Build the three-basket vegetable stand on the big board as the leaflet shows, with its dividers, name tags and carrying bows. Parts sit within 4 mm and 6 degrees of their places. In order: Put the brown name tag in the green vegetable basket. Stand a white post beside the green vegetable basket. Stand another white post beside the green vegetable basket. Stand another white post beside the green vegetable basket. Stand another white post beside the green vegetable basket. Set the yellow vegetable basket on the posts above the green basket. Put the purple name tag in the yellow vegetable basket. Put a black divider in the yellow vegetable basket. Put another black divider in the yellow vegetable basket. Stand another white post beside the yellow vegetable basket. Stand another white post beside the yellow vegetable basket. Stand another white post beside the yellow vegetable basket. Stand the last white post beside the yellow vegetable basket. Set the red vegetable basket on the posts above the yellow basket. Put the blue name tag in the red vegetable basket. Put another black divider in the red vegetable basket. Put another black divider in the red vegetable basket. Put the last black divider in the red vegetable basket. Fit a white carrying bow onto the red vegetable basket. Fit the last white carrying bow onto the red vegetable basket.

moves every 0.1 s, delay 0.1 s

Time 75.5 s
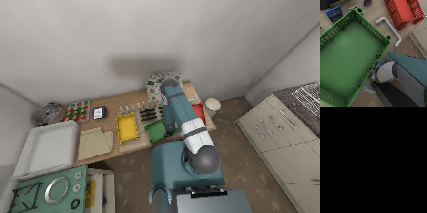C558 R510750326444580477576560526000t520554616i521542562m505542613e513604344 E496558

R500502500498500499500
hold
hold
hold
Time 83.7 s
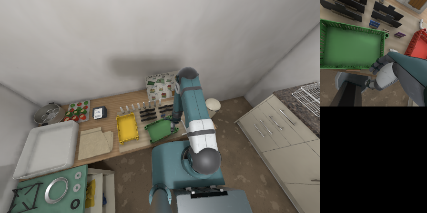C558 R528735334492575434512567574024t515526624i524565625m506565625e533589345 E496558

R508504505503475502500i500501500m500501500
R508506505503474502500
R507510505504475502500m500501500
R507514504504477501500
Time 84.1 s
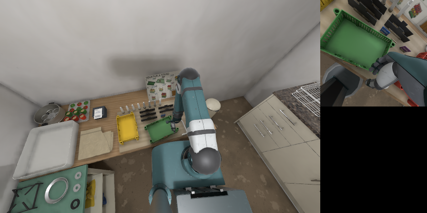C558 R532738336512577438485563576024t515527625i524566625m507566625e534590346 E496558

R505518503503482501500
R503518502502488500500
R502512501501494500500
hold
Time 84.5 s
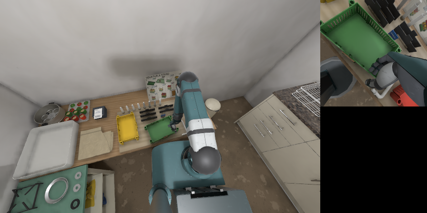C558 R534745337525580445466560572024t515527625i524566625m507566625e534598347 E496558

R500500500
hold
hold
R500507500
R499514500
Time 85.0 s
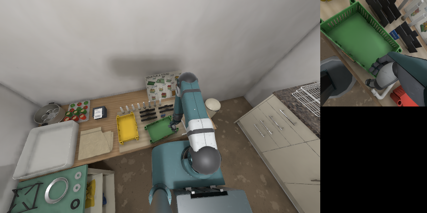C558 R534746338525580445466560572024t515527625i524566625m507566625e534599348 E496558

R499518500
R500519501
R500519500
R500516500
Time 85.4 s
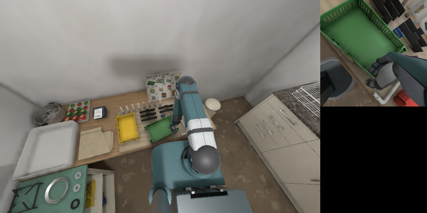C558 R534753338525580445466560572024t515527625i524566625m507566625e534607348 E496558

R500510500
hold
hold
hold
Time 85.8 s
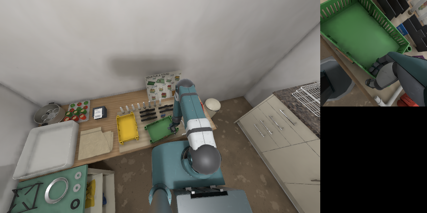C558 R534757338525580445466560572024t515527625i524566625m507566625e534610349 E496558

Rt500506500i500496500m500495500
hold
Rt500506500i500496500m500495500
Rt500505500i500496500m500495500
Rt500505500i500496500m500495500
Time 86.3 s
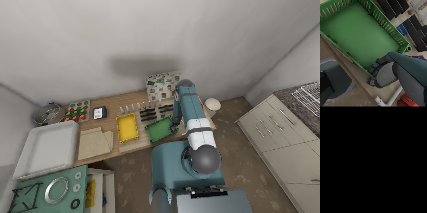C558 R534757338525580445466560572013t515533625i524562625m507561625e534609349 E496558

Rt500505500i500496500m499500500
Rt500500499i500495500m500501499
Rt500503499i500499500m500498499
Rt500507498i500498499m500496499
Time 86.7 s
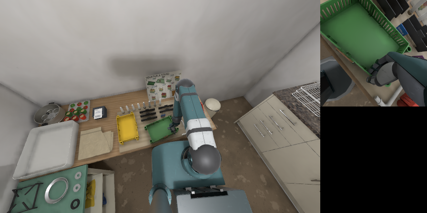C558 R534757338525580446466560573010t515535625i524558626m506560625e534609349 E496558

Rt501511497i499497498m500494498
Rt501513496i499496498m500494498
hold
Rt501511497
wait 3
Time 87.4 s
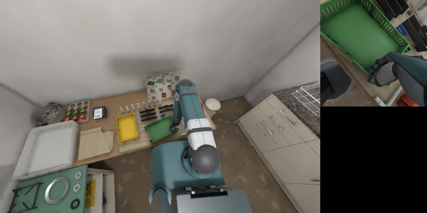C558 R534757338525580446466560573007t515536625i524557625m507559625e534609349 E496558

R500500499
R501500498499502500500
R501500497499503500500
R501500496499504500500
R502500496499504500500
